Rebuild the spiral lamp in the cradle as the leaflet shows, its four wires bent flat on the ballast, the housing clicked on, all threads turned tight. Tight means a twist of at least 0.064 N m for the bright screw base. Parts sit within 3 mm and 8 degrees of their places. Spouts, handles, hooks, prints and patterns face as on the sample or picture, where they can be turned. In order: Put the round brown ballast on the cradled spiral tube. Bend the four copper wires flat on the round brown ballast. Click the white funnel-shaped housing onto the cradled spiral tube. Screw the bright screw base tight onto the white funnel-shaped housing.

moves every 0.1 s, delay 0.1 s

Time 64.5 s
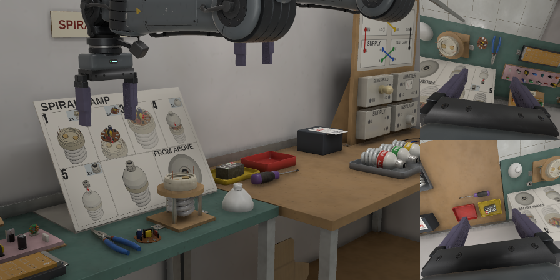C512 R527523599500600500428500430094e590484538 L448544508500600500428500430094e514493445

hold
B503497500
B510489500
B519479500
B528469499
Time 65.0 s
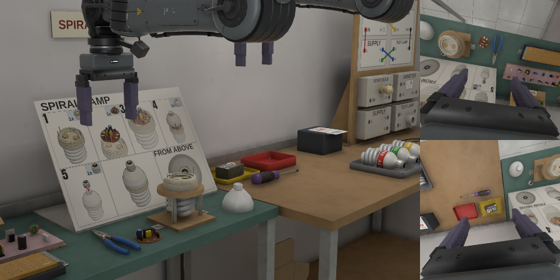C512 R527523603500600500428500430094e590484540 L449544511500600500428500430094e514493447

B535462499
B540458499
B541457499
B539458500
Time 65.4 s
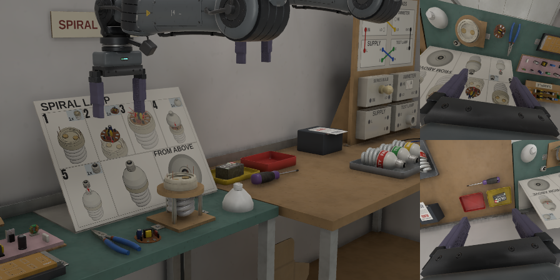C512 R529523627500600500428500431094e592484561 L450544535500600500428500430094e515493469

B535462500
B528469499
B520478499
B510489500
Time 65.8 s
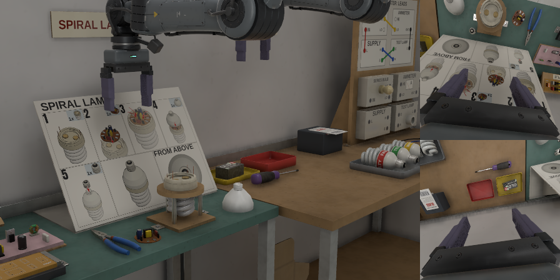C512 R531522648500600500428500431094e593484584 L451544557500600500428500431094e516493492

hold
hold
hold
hold
